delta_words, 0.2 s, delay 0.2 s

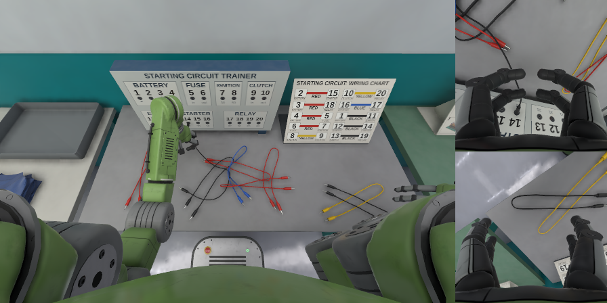R 644 623 153, 3 100 6, -87 0 49, 126, tips 18 -74 147, 18 74 147, -18 74 147, -18 -74 147. L -183 663 402, -2 99 10, -96 1 -28, 17, tips 19 16 131, 18 -16 130, -18 -16 131, -18 16 131. Base. Head 0 60. Camera 1602, 0 87 50, 100 0 0

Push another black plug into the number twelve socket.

R right 0 tipaway 0i500500500m500500500r500500500 L right 14 down 36 near 102 tipnear 1 ccw 32 tipright 1 open 16t500508500i500492500m500492500r500508500 B500500500
